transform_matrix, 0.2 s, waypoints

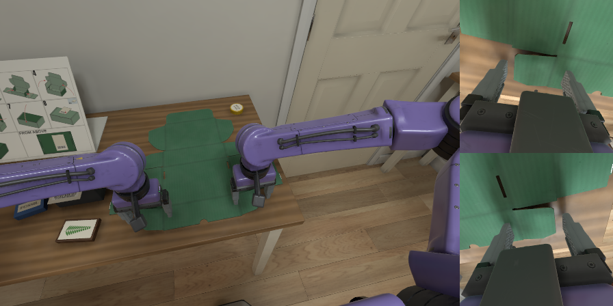R 413 -137 32, 0 -2 -100, -1 -100 2, 81. L 415 137 31, 0 2 -100, -1 -100 -2, 90. Base. Camera 126 -16 568, 64 -13 -76, -21 -98 0
right matrix: 1.000 -0.009 -0.002 0.413 -0.009 -1.000 -0.017 -0.137 -0.002 0.017 -1.000 0.032; gripper: 0.081
left matrix: 1.000 -0.010 0.001 0.415 -0.010 -1.000 0.018 0.137 0.001 -0.018 -1.000 0.031; gripper: 0.090
base: 0.000 0.000 0.000

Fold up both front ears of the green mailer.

right matrix: 1.000 -0.008 0.007 0.413 -0.009 -0.998 0.061 -0.129 0.006 -0.061 -0.998 0.022
left matrix: 1.000 -0.009 0.000 0.415 -0.009 -0.998 -0.060 0.129 0.000 0.060 -0.998 0.021; gripper: 0.081
base: 0.000 0.000 0.001
